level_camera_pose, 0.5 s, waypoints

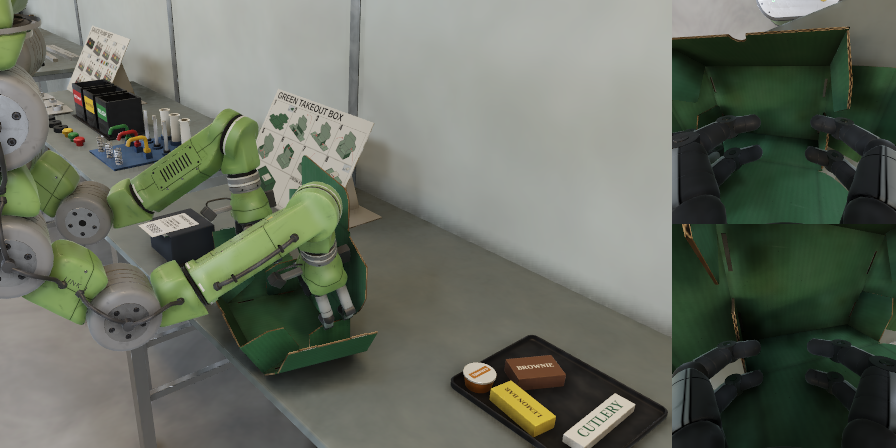R -11 635 1017, 7 91 42, -44 -35 83, 45, tips 18 -30 131, 18 31 131, -18 31 131, -18 -31 131. L -132 607 1116, 19 97 -13, -35 19 92, 50, tips 18 34 134, 18 -31 131, -18 -31 131, -18 31 130. Base. Camera 1522, 1 42 91, 100 -1 0
R497659504507591542456465583045t500500500i500500500m500500500r500500500 L467652529519597487465519592050t500500500i500500500m500500500r500500500 B500500500

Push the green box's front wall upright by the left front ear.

R497661504506590543455463582053t499492503 L454655529536590475473536589046t500497497i500501500m500501500r500499500
